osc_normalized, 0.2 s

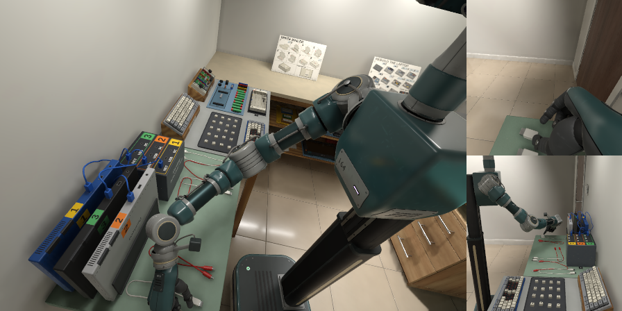R 445 201 39, -53 21 -82, 36 93 1, 9, tips 15 29 125, 15 64 126, 6 43 74, -10 40 66, -21 39 60. Base. Camera 440 329 716, -14 -72 -68, -99 4 16

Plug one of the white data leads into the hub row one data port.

[-0.049, 0.014, -0.060, 0.021, -0.023, -0.021, 0.80, 0.000, 0.000, 0.000, 0.000, 0.000, 0.000, 0.000, 0.000, 0.000, 0.000, 0.000, 0.000, 0.000, 0.000, 0.000, 0.000, 0.000, 0.000]
